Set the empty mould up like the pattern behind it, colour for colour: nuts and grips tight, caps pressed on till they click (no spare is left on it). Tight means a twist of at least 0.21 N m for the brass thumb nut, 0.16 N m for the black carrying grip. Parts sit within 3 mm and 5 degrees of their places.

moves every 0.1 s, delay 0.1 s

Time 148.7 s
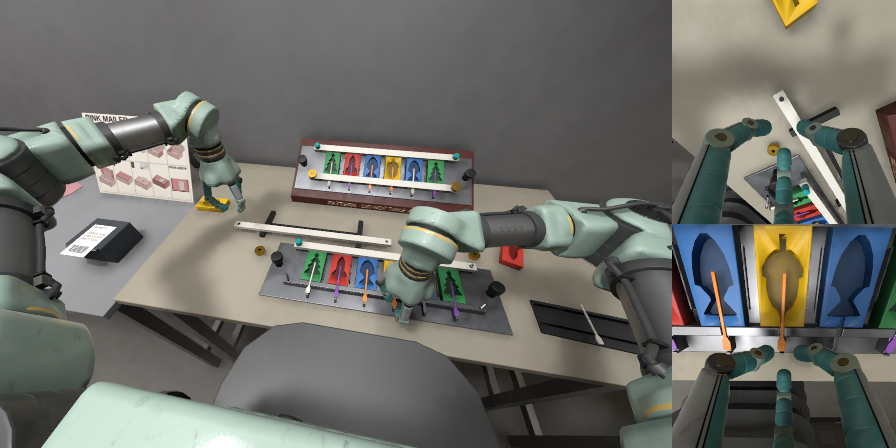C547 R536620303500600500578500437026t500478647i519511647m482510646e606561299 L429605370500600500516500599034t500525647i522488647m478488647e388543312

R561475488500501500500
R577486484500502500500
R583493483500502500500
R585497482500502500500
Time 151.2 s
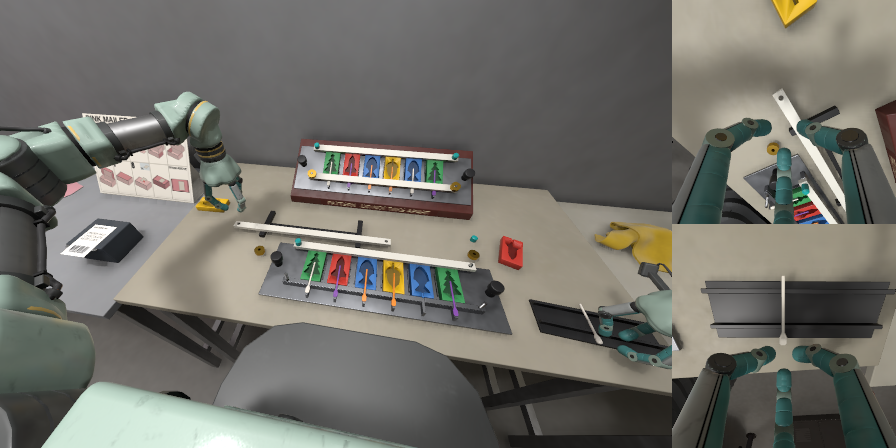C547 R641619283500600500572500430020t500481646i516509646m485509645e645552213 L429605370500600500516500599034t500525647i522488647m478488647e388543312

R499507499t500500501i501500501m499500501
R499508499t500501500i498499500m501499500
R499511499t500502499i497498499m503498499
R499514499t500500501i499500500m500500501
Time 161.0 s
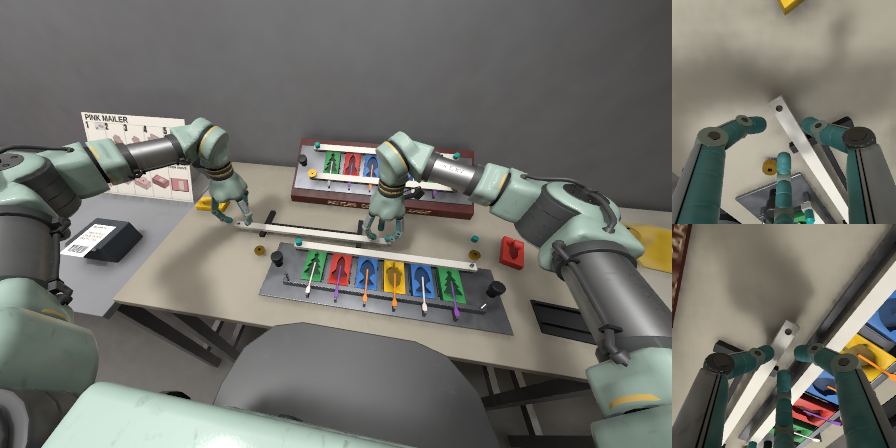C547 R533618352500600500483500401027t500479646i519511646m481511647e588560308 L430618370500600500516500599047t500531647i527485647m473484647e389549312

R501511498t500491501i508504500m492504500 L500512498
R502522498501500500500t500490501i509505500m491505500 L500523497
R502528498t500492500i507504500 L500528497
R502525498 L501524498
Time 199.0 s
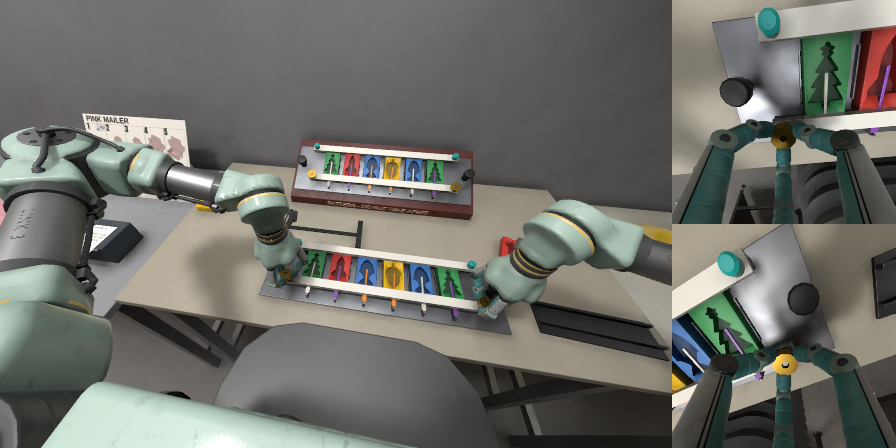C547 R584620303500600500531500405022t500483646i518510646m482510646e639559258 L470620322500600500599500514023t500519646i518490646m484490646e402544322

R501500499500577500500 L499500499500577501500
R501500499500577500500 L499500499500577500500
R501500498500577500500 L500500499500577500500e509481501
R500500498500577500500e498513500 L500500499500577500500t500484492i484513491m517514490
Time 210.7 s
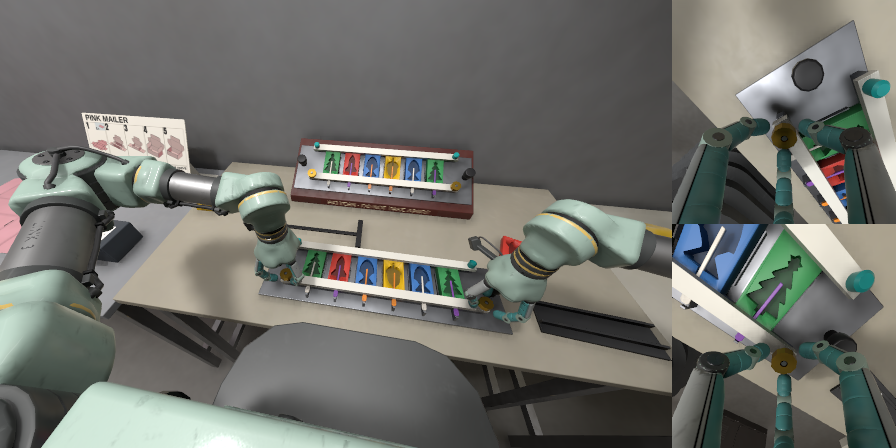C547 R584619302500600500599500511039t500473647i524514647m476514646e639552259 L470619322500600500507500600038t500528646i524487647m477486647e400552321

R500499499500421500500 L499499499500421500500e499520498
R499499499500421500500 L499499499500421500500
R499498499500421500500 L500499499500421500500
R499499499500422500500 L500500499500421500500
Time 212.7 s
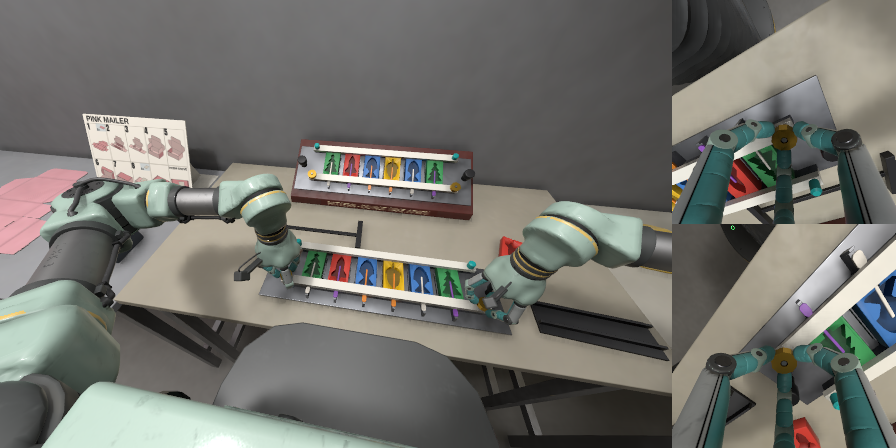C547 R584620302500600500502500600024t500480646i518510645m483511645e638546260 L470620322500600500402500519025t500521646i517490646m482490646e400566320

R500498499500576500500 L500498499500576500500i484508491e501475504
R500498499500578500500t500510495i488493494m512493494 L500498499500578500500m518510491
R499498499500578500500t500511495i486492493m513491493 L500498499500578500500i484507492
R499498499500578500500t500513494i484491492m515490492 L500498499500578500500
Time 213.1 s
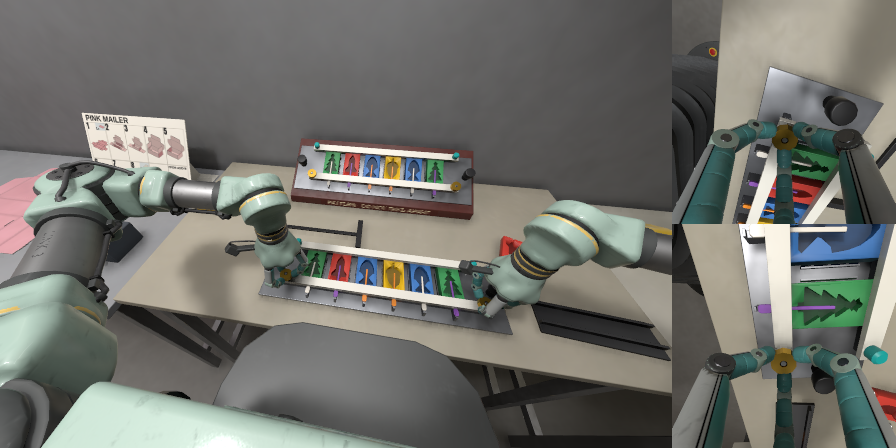C547 R584620302500600500575500566023t500480646i517510645m483510645e639549259 L470620322500600500448500586023t500520646i517492645m483491646e400558321

R499498499500578500500 L500498499500578500500
R499498499500578500500m515490491e499510501 L500498499500578500500
R499498499500578499500 L500498499500578500500
R499498499500578499500 L500498498500578500500
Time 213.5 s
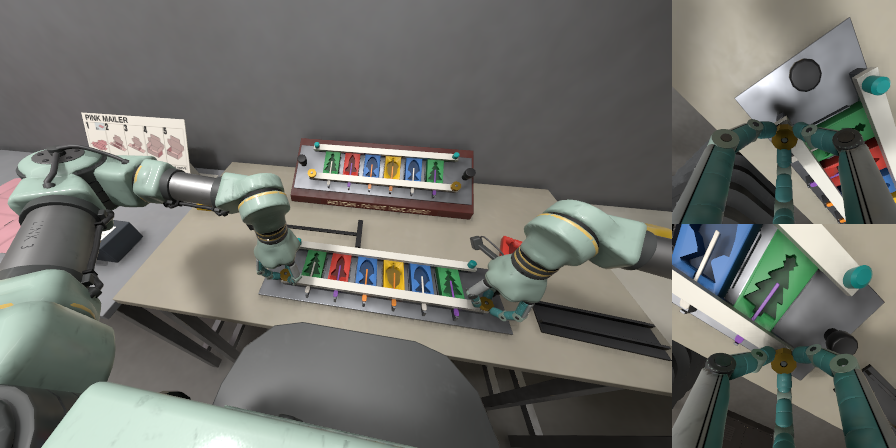C547 R584620302500600500599500485023t500481646i516510645m483510645e639553258 L470620322500600500532500595023t500520646i517492645m483490646e400551321

R499498499500578499500 L500498498500578500500
R500498499501578500500 L500498498500578500500i483506492m517511490
R500498499501578500500 L500498498500577500500
R500498499501578500500 L500498498500577500500
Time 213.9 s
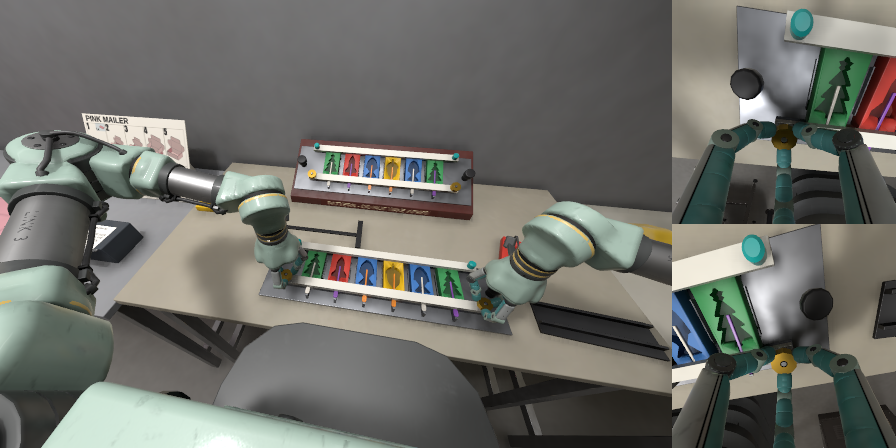C547 R584621302500600500552500415023t500481646i516510645m483510645e639557258 L470620322500600500593500536023t500520646i517491645m483490646e402545322

R500498500500578500500 L500498498500578500500e508479501
R499498500500578500500e498509503 L500498498500578500500
R500498500500578500500 L500498498500578500500
R500498499500577500500 L500498498500578500500
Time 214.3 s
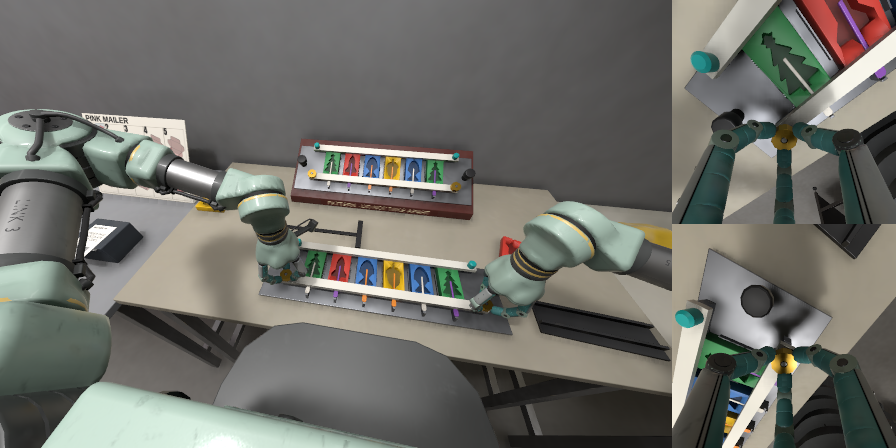C547 R584620302500600500468500405023t500481646i516510645m483511645e639562257 L470620322500600501588500452023t500520645i516491646m483491646e403539322

R500498499500577500500 L499498498500578500500
R500498499500578500500 L499498498500578500500
R500498499500578500500 L499498498500578501500
R500498499500578500500t500512494i485490491m514489491 L499498498500577501500
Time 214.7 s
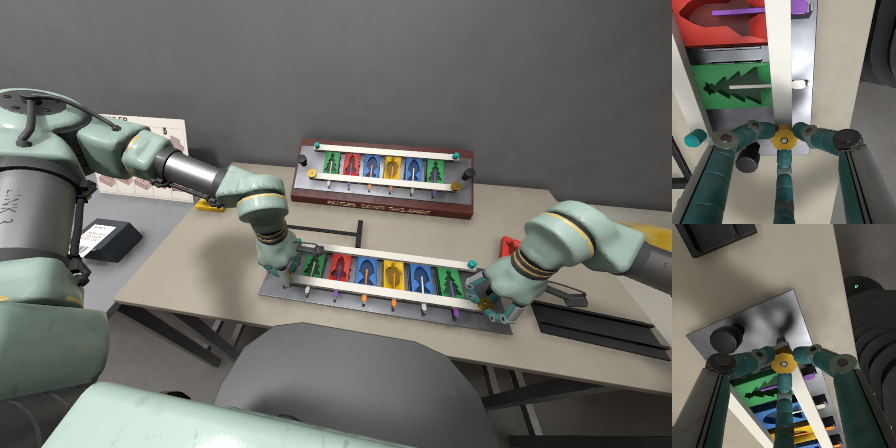C547 R584620302500600500407500463023t500481646i516510646m483511645e638565257 L470620322501600500520500402023t500520645i516491646m483491646e405533322

R500498499500578500500 L499498498500577501500
R500498499500578500500 L499498498500578500500e510481499
R500498499500574500500 L499498499500574500500
R500498499500554500500 L499498499500554500500
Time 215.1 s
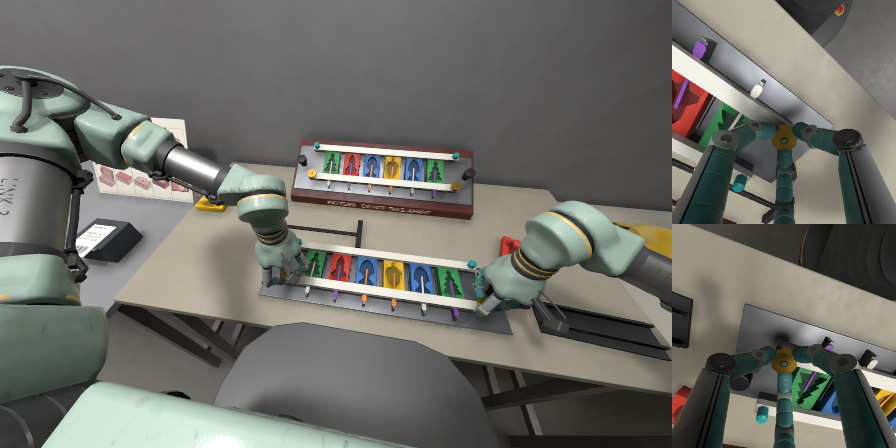C547 R584620302500600500412500547023t500481646i517510646m484511645e637570257 L470620322500600500439500421023t500520645i516490645m482491646e408527322

L499498499500530500500
Rt500510495i488491493m511490493
R499498499500503499500t500511495i486490492m513489493
Rt500512494i485490491m513489492
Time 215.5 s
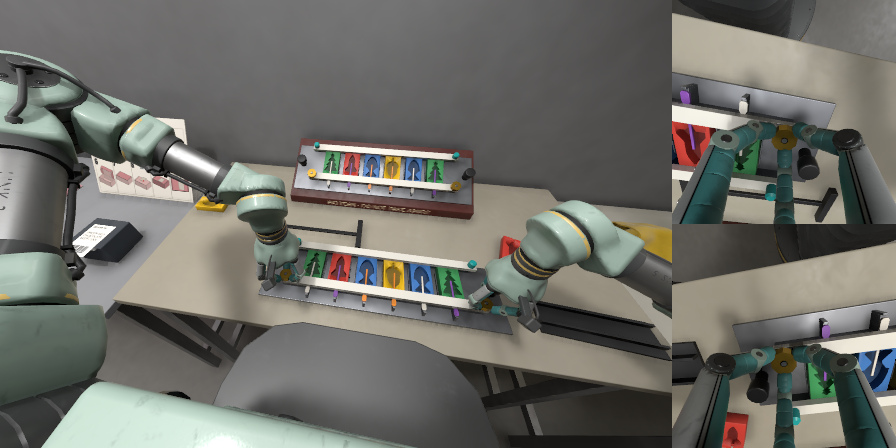C547 R584620302499600500434500575023t500480646i517510646m484510645e637574257 L470620322500600500414500448023t500520645i516490645m482491646e410524321

hold
Rt500508496i490494495m508492495 Li485506493m519510489
R500498499500499500500t500504498i495497498m504496498 L499498499500499500500t500494497i492503496m510505495
R500498499500498500500t500501500i500500501m501500500 L499498499500498500500t500501500i499500500m500501500
R500498499500493500500t500499500i501501500m499501500 L499498499500493500500t500502500i501499500m499500500
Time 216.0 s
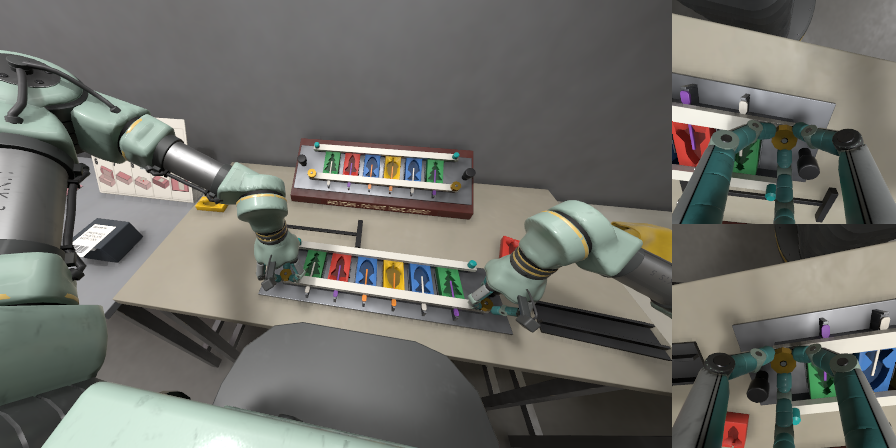C547 R584620302500600500434500575024t500480646i517510645m483510645e636573257 L470620322500600500414500448023t500520645i516490646m482490646e410524321

R500498499500485500500t500498500i502501500m498501500 L499499499500485500500t500503500i502499500m498499500
R500499499500470500500t500496499i503501499m497501499 L499499499500470500500t500503500i503498500m497499500
R499499499500451500500t500497500m497501500 L500499499500451500500m497499500
R499499499500435500500m498501500 L500499499500435500500i502498500
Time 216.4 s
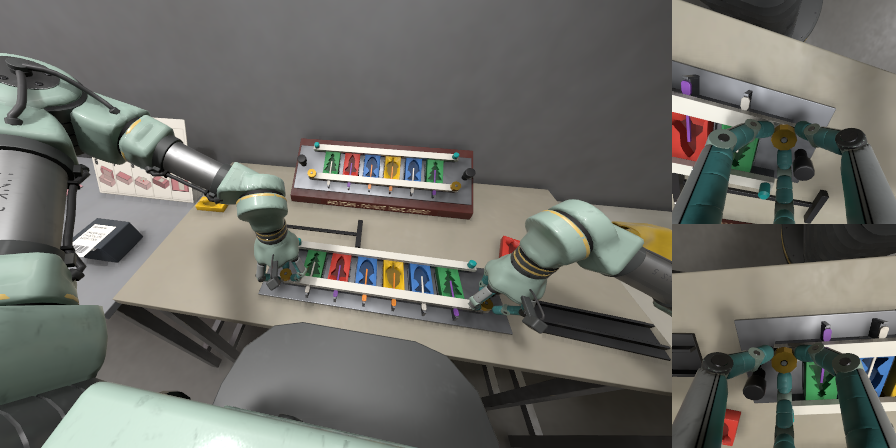C547 R584620303500600500424500565029t500477646i520512646m481511645e637572257 L470620322500600500423500436029t500523646i519489646m480489646e409525322

R499499499500425500500i501501500 L500499499500426500500t500502500i503498500m498498500
R499498499500422500500t500499501i502501501m498501501 L499499499500422500500t500502501
R499498499500421500500t500498501i502502501m498501501 L499499499500421500500t500502501i502499500
R499498499500421500500m498501501 L499499499500421500500m499499500e493517501
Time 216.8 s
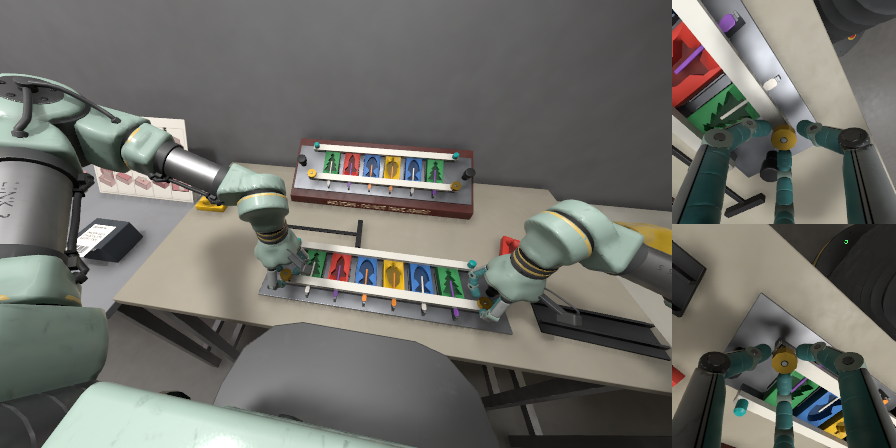C547 R584620303500600500400500494033t500475646i522512646m479512645e638568257 L470620322500600500488500401035t500525646i522487646m477487646e407530322

R500499499500421500500m498501501 L499499499500421500500t500501500i501500500
R500499499500421500500t500499500 L499499499500421500500
R500499499500422500500i501500500 L499499499500421500500t500501500
R499498499500422500500 L500499499501421500500
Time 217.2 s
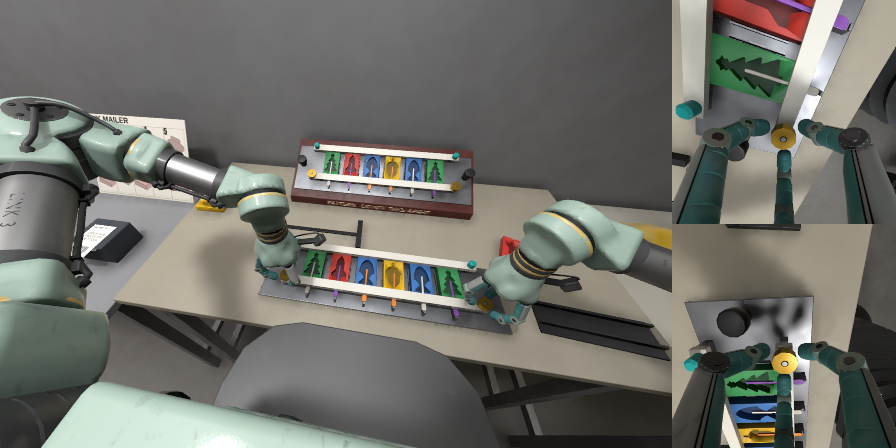C547 R584620302500600500441500419037t500473647i523513646m477514647e638563258 L470620322500600500569500428038t500527647i523487646m476487647e404536322

R499498499500421500500 L499499499501421500500
R499498499500421500500 L499499499501421500500e496518500
R500499499500421500500 L499499499500421499500
R500499499500421501500 L500499499500421499500
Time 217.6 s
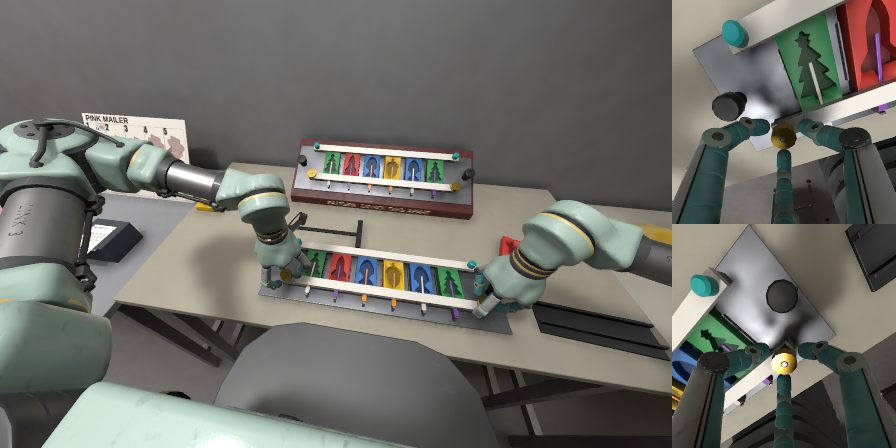C547 R584620303500600500525500403038t500473647i524513646m477514647e639558258 L470620322500600500600500508038t500527647i523487646m476487647e402542322

R500499499500421500500 L500499499500422499500
R499498499500421500500 L500499499500422500500
R499498499500421500500 L499499499500421500500
R499499499500421500500 L499499498500421500500e500517500
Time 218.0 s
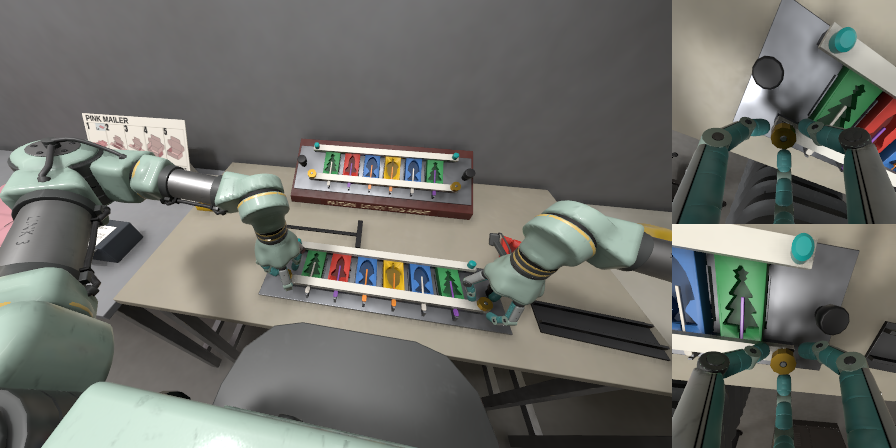C547 R584620303500600500590500457038t500473647i524513646m477514647e639555259 L470620322500600500558500582038t500527647i523487646m476487647e400549321

R499499499500421500500e499487503 L499499499500421500500
R500499499500421500500 L500499499500421500500
R500498499500421500500 L500499499500421500500
R500499499500421500500 L500500499500421500500
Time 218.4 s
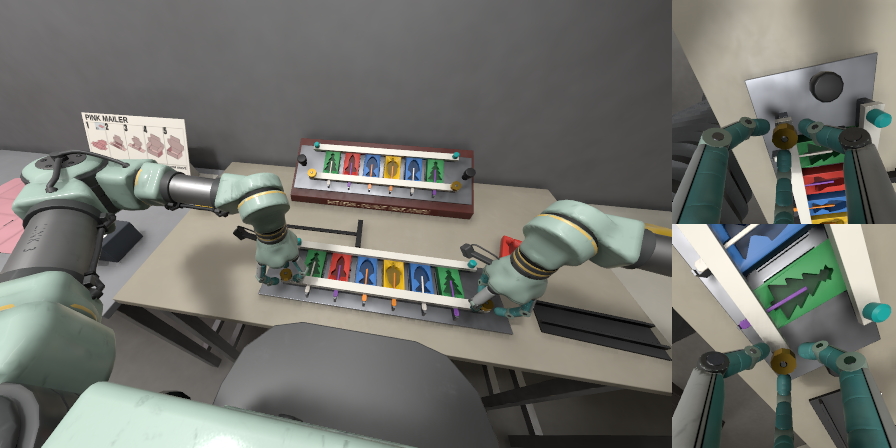C547 R584620302500600500590500543038t500473647i524513646m477514647e638551259 L470620322500600500474500596038t500527647i523487646m476486647e400554321

R499499499500422500500 L499500499500421500500
R499498499500422500500 L500499499500421500500
R499498499500421500500 L500499499500421500500
R500499499500434500500 L500499499500435500500
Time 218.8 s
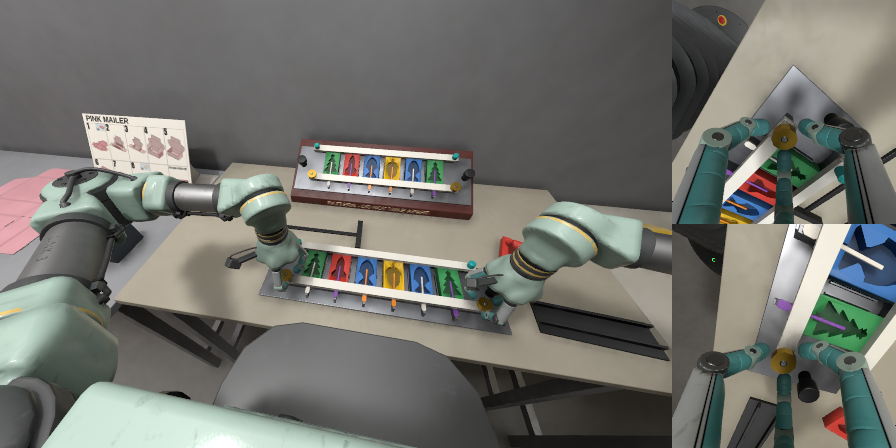C547 R584620302500600500525500597038t500473647i524513646m477514647e638547259 L470620322500600500409500541038t500527647i523487646m476486647e400562320

R500499499500458500500 L499499499500458500500
R500499499500480500500
hold
hold
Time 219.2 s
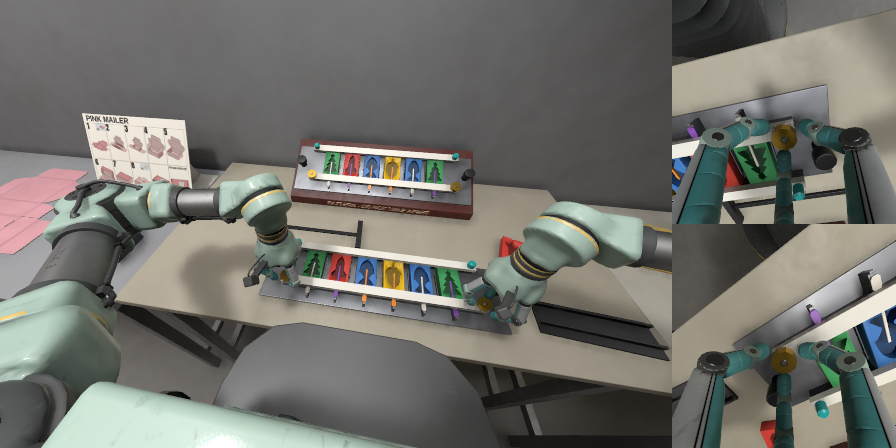C547 R584620302500600500468500595038t500473647i524513646m477514647e638545260 L470620322500600500401500484038t500527647i523487646m476486647e400567320

hold
R499498499500502500500t500505500i497498500m504498500 L500499499500502500500t500496500i497502500m504502500
R499498499500503500500t500511500i491495500m509495500 L500499499500503500500t500489500i491505500m510505500
R499498499500505500500t500504499i495497499m506497498 L500499499500505500500t500496499i496503499m505503499
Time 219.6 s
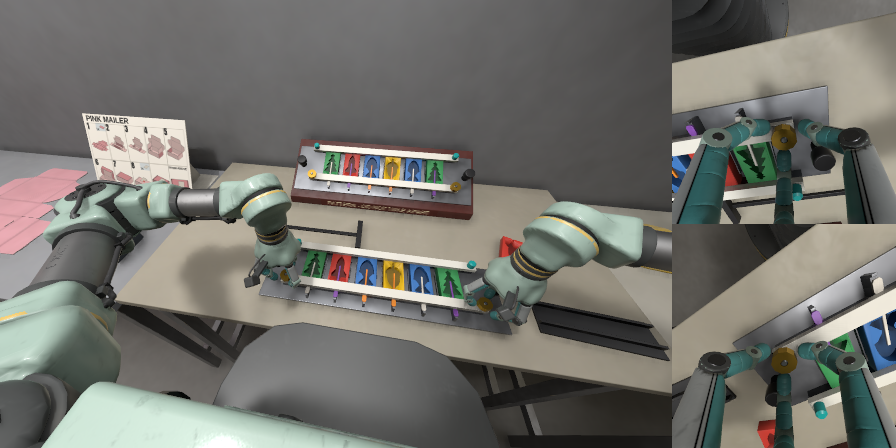C547 R584620302500600500467500594034t500476647i522513646m478513647e638545260 L470620322500600500401500484034t500525647i522487646m478487647e400567320

R499499499500507500500t500501500i498499500m502498500 L500499499500507500500t500498500i499501500m502501500
R499499499500515500500t500504499i497499499m503498499 L499499499500515499500t500498499i499500500m502501499
R499499499500527500500t500511497i489495496m510494496 L499499499500526499500t500492498i492505497m510506496
R499499499500545500500t500516493i483491491m517490491 L499498499501544500500t500487495i485508493m516509492
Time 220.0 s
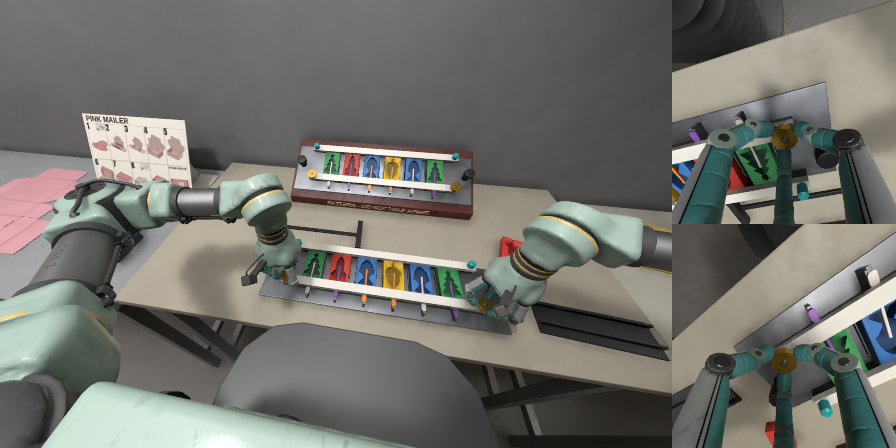C547 R584620302500600500477500597026t500479647i519510646m483511647e638545260 L470620322500600500400500494026t500521646i518489646m481489647e400566320

R500499500500560500500t500516492i481490489m519488489e500507500 L500498499501560500500t500489496i487508494m515508493
R500499500500571500500i482490490 L500498499500571500500
R500498500500576500500i482491490 L500499499500576500500i489508494e500477503
R500498500500577500500 L500498499500578500500t500489495i488508494
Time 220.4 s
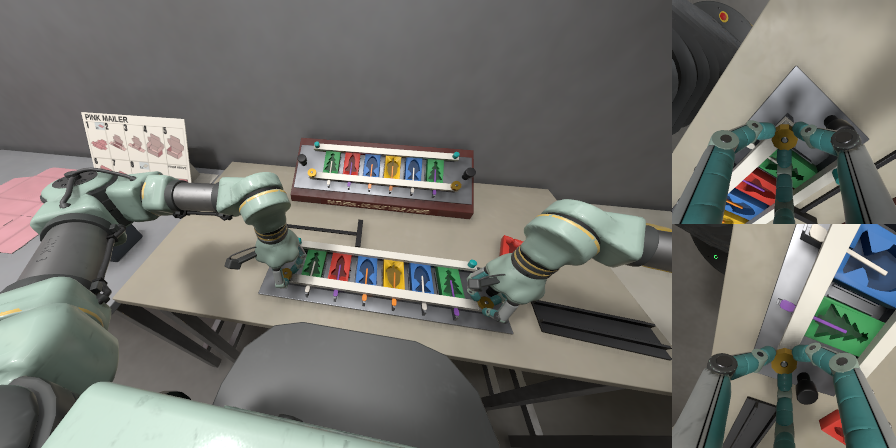C547 R584619302500600500541500591022t500481646i518508646m484510646e638546259 L470619322500600500417500556023t500520647i516490646m482490646e400561321

R500498500500578500500 L500498499500578500500t500487494i486510493m516509492
R500498499500578499500 L500499499500578500500t500485493i485511491m518510490
R500498499500578499500 L500499499500578500500i483511490m518510490
R500498499500578500500i481493491m517488490 L500498499500578500500
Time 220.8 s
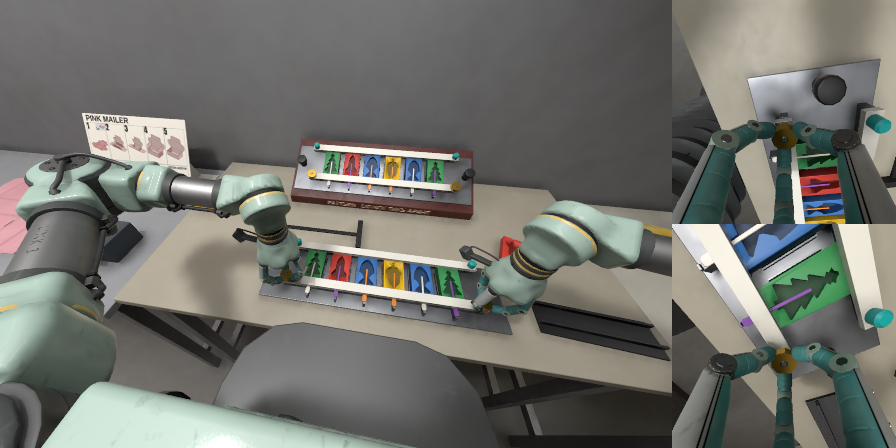C547 R584620302500600500596500528022t500481646i518508646m484510646e639550259 L470620322500600500489500599023t500520646i517490646m483490646e400554321

R500498499501578500500 L500498499500578500500
R500498499501578500500 L500498498500578500500
R500498499500578499500 L500498498500577500500
R500498499500578500500 L500498498500577500500e504479501
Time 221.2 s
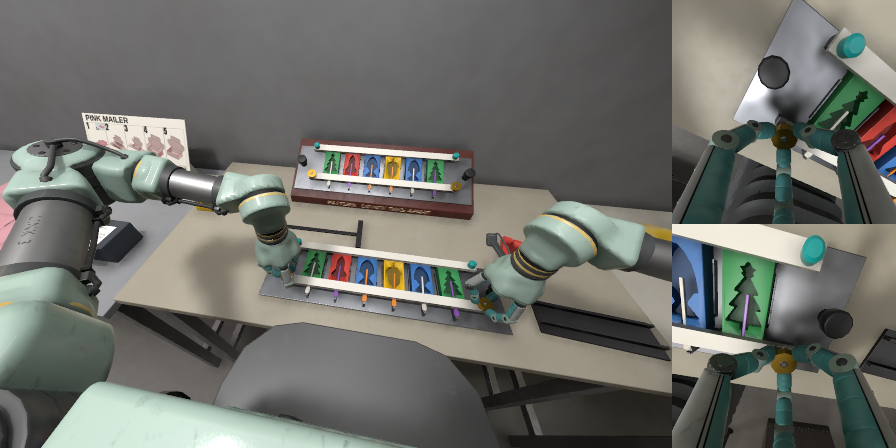C547 R584620302500600500583500445023t500481646i517509646m483510646e639555258 L470620322500600500569500572023t500519646i516490646m483490646e401548322

R500498499500578500500 L500498498500578500500
R500498499500578500500 L500498498500578500500
R499498499500578500500 L500498498500578500500
R499499499500578500500m518487489 L500498498500578500500
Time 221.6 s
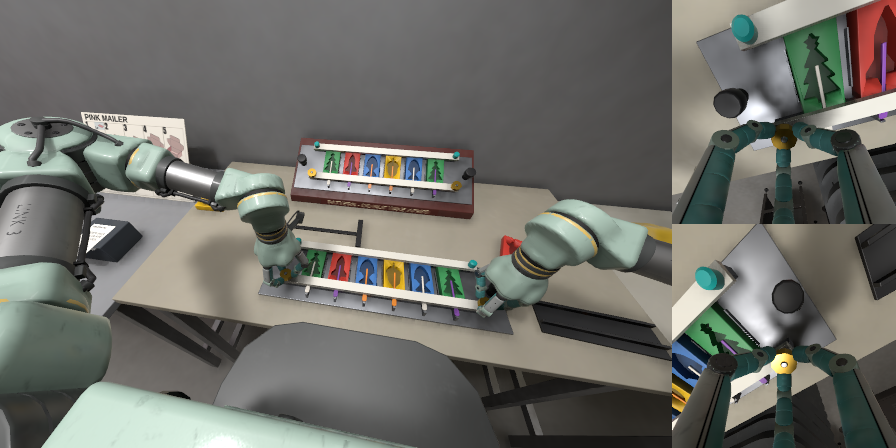C547 R584620302500600500511500401022t500481646i517509646m483510646e639558257 L470620322500600500600500494023t500519646i517490646m484490646e403541322

R499498499500578500500 L500498498500578500500e507480501
R499498499500577500500 L500499498500578500500
R499498499500577500500 L500498498500578500500i484512490m517512490
R499499499500577499500 L500498498500578500500
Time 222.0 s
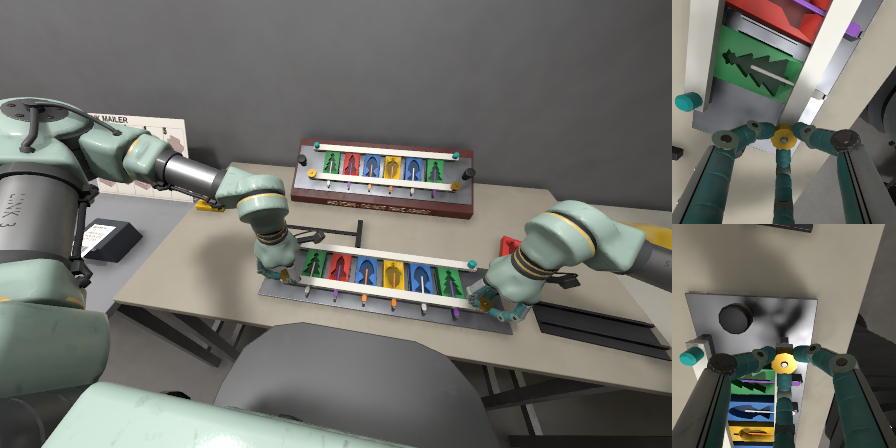C547 R584620302500600500431500427023t500481646i517510646m483510646e638563257 L470620322500600501560500420023t500519646i516490646m483489646e404535322

R499498499500578499500 L500498498500578500500
R499498499500578500500 L499499498500578500500
R499498499500578500500e497514501 L499499498500577500500
R499498500500578500500 L499499498500577501500
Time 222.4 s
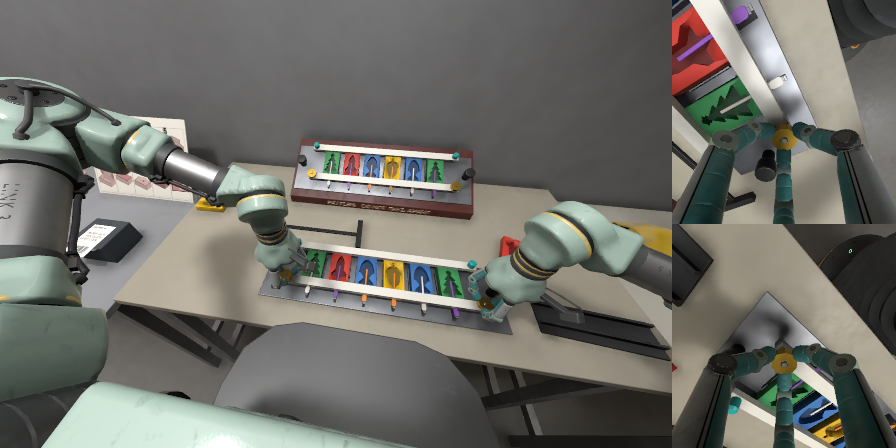C547 R584620302500600500400500505023t500481646i517509646m483510646e638568257 L470620322501600500477501403023t500519646i516490646m483490646e407530322

R499498500500574500500 L499498498500574501500e512482500
R499498500500554500500 L499498498500554501500
hold
L499498499500511500500
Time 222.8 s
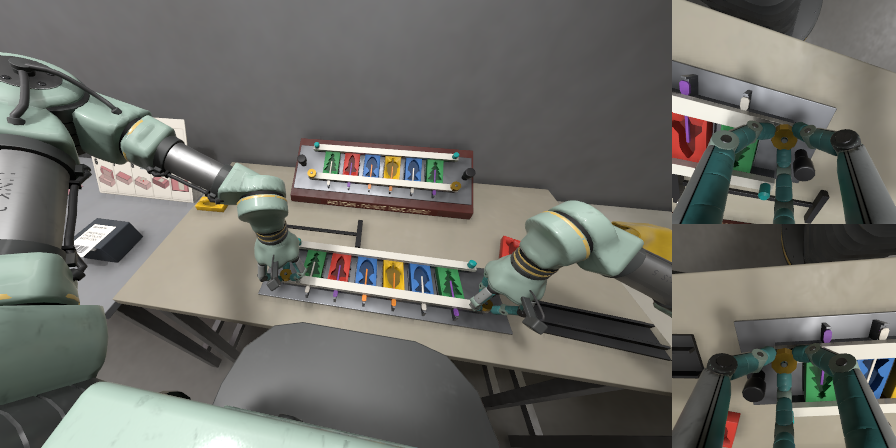C547 R584620302499600500430500572022t500481646i517509646m483510646e636573257 L470620322500600500417500444023t500519646i516490646m483490646e410524322

hold
Li485513490
hold
Rt500507497i490496496m509493495 Lt500492497i492507496m509506496
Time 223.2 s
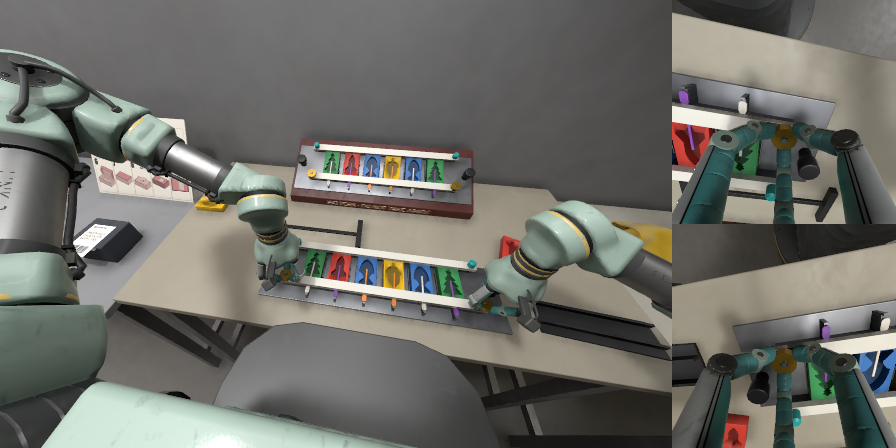C547 R584620302500600500435500576022t500481646i517509646m483510646e636574257 L470620322500600500414500448023t500519646i516490646m483490646e410524322

R500498500500497500500t500499500i499500500m501500500 L499498498500498500500t500499500i499500500m500500501
R500498500500492500500t500499500i501501500m499501500 L499499498500493500500t500501500i501499500m499499500
R500499499500485500500t500498500i502502500m498501500 L499499499500485500500t500503499i502499499m498499499
R500499499501470500500t500497500i503502500m497502500 L500499499500470500500t500504499i503499499m497499499
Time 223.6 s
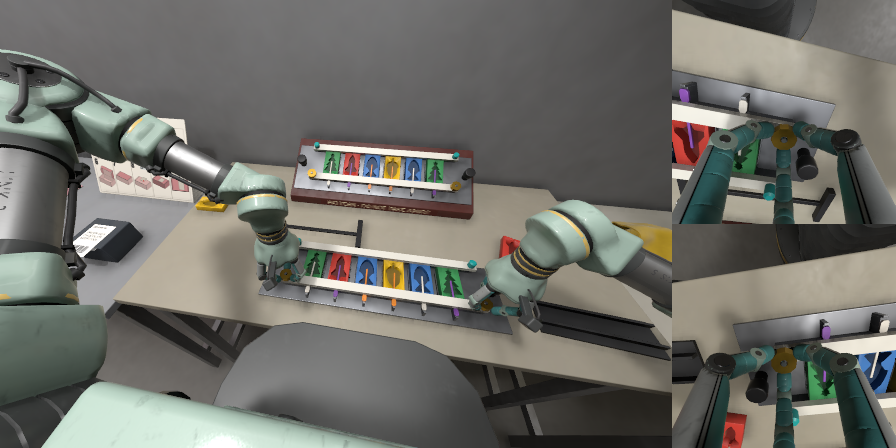C547 R584620302499600500431500573027t500478647i519510647m482511647e636573257 L470620322500600500416500445027t500521647i518488646m481488647e410524322

R499499499501451500500t500495500i505503500m495503500 L500499499500451500500t500506500i505498500m495498499
R499499499500435500500t500495500 L499499499500435499500
R499498499500426499500i502502500 L499499499500426499500m497499500
R499498499500422499500t500499500m498501500 L499499499500422499500i502499500e493518501
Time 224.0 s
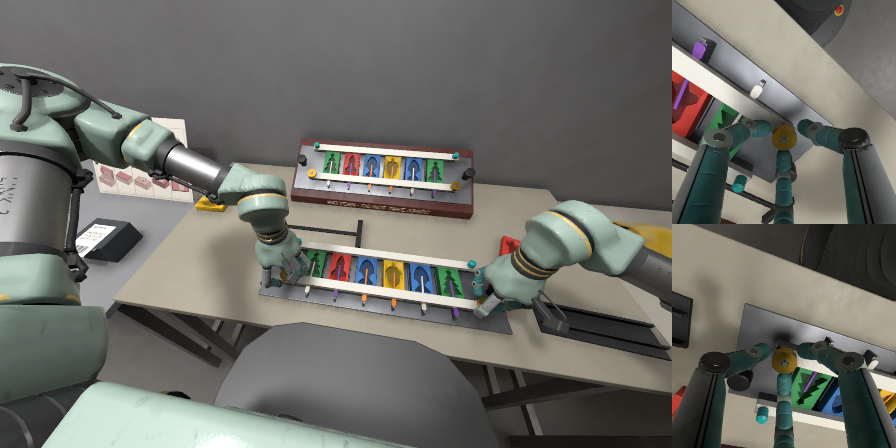C547 R584620303500600500404500527037t500473647i523513647m478513647e637570257 L470620322500600500457500410037t500526646i522487646m477486646e408527322

R499498499500421500500 L499499499500421500500t500501500
R499499499500421500500 L499499499500421500500
R500499499500421500500 L500499499500421500500
R500499499500421500500 L499499499500421500500
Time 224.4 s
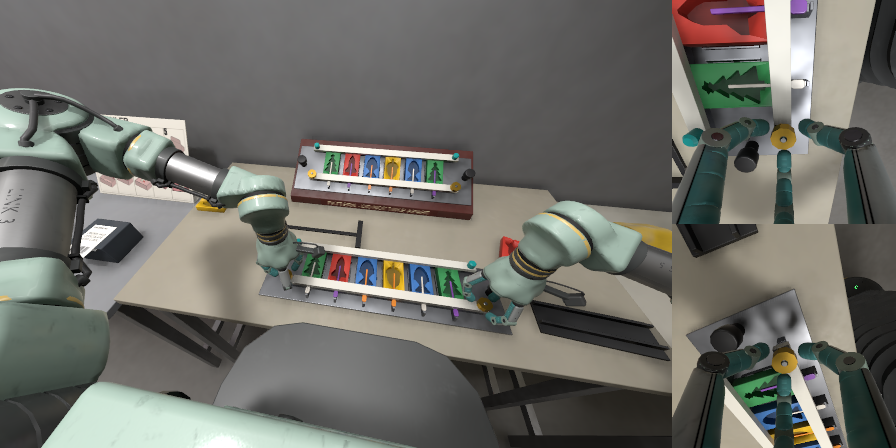C547 R584621303500600500418500443039t500473647i523514647m476514647e638565258 L470620322500600500542500409039t500527646i523486646m476486646e406533322

R499498499500421500500 L499499499500421500500
R499499499500422500500 L499499499500421500500e496517500
R499499499500422500500 L500499499501421500500
R500499498500421500500 L500499499501421500500
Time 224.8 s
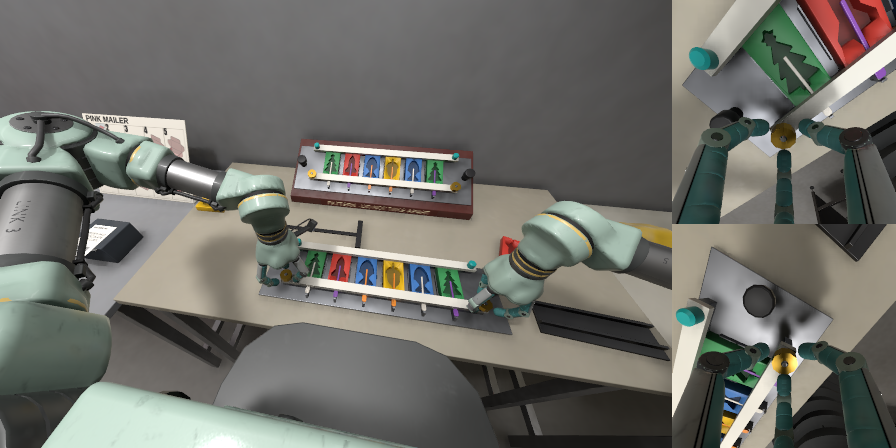C547 R584621302500600500492500400039t500473647i523514647m476514647e638561258 L470620322500600500597500475039t500528646i523486646m476486646e403539322

R500498499500421500500 L500499499501421500500
R500498499500421501500 L499499499500421499500
R499498499500421500500 L499499499500421499500
R499499499500421500500 L499499499500421499500
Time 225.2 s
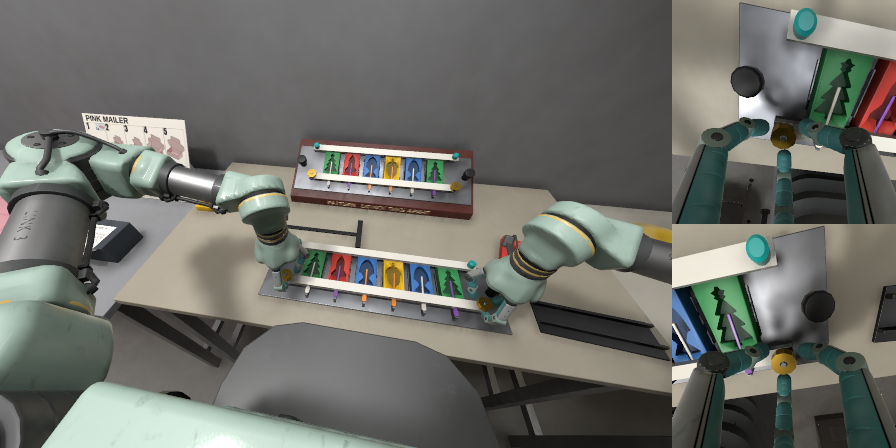C547 R584620302500600500572500430039t500473647i523514647m476514647e639557258 L470620322500600500581500559039t500528646i523486646m476486646e402545322

R499499499500421500500 L500499499500421500500
R499499499500421500500 L500499499500421500500e500518500
R500498499500421500500 L500499499500422500500
R500498499500421500500 L499499499500422500500
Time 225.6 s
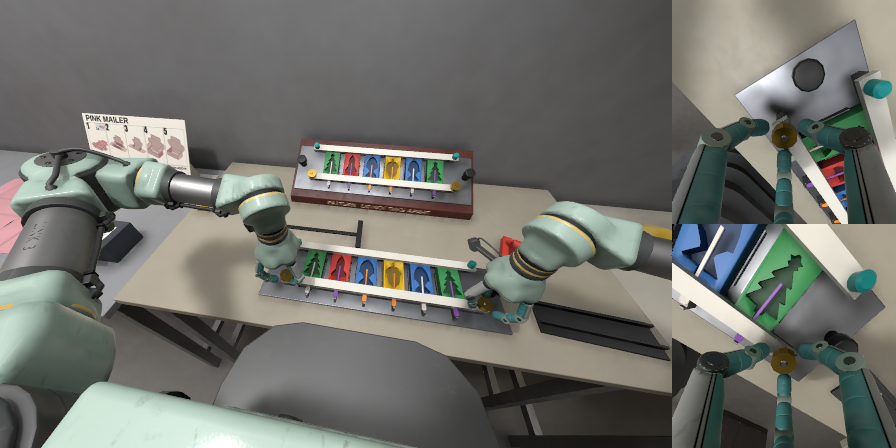C547 R584620302500600500599500511039t500473647i523514647m476514647e639553259 L470620322500600500506500600039t500528646i523486646m476486646e400552321

R500499499500421500500e498486503 L499499499500422500500
R499499499500421500500 L499500499500421500500
R499499499500421500500 L500500499500421500500e502522499
R499498499500422500500 L500499499500421500500
